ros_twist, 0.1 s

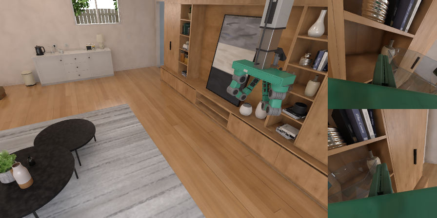R 420 -78 1340, 75 -66 3, -66 -75 1, 0. L 513 42 1334, 80 -60 2, -60 -80 1, 0. Base. Camera -1648 -1186 2021, 38 78 -50, 90 -43 0

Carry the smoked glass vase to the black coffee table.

right_twist: {linear: {x: 0.001, y: 0.007, z: -0.093}, angular: {x: 0.00, y: 0.00, z: 0.00}}
right_gripper: {position: 0.000}
left_twist: {linear: {x: -0.002, y: -0.002, z: -0.096}, angular: {x: 0.00, y: 0.00, z: 0.00}}
left_gripper: {position: 0.000}
cmd_vel: {linear: {x: 0.000, y: 0.000}, angular: {z: 0.00}}
